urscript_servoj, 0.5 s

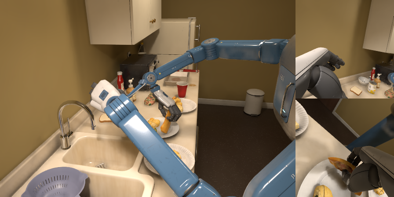R joints 84 44 -104 79 -68 91 31, 699 -333 72, 13 13 -98, -99 5 -13, 8, tips 29 88 161, 33 115 149, 7 120 157, -19 111 150, -45 97 129. L joints 42 28 -20 96 81 -53 16, 833 77 391, 3 -84 -55, -87 24 -42, 136, tips 21 15 175, 30 -148 177, 6 -149 178, -18 -150 173, -40 -147 146. Torso joints 541. Camera 506 887 759, 21 -89 -40, -97 -22 -3
servoj([1.4657, 0.7687, -1.8207, 1.3706, -1.1895, 1.5926, 0.5464]) # right
rq_move(240) # right
set_thumb([0.029, 0.088, 0.161]) # right
set_index([0.033, 0.115, 0.149]) # right
set_middle([0.007, 0.120, 0.157]) # right
set_ring([-0.019, 0.111, 0.150]) # right
set_little([-0.045, 0.097, 0.129]) # right
servoj([0.7317, 0.4837, -0.3533, 1.6776, 1.4074, -0.9326, 0.2857]) # left
rq_move(0) # left
set_thumb([0.021, 0.015, 0.175]) # left
set_index([0.030, -0.148, 0.177]) # left
set_middle([0.006, -0.149, 0.178]) # left
set_ring([-0.018, -0.150, 0.173]) # left
set_little([-0.040, -0.147, 0.146]) # left
set_torso([0.541])

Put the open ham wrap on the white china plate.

servoj([1.4333, 0.7546, -1.8272, 1.3837, -1.1964, 1.5462, 0.5604]) # right
rq_move(255) # right
set_thumb([0.029, 0.092, 0.158]) # right
set_index([0.033, 0.114, 0.149]) # right
set_middle([0.007, 0.119, 0.158]) # right
servoj([0.7333, 0.4837, -0.3537, 1.6781, 1.4064, -0.9336, 0.2882]) # left
set_torso([0.539])
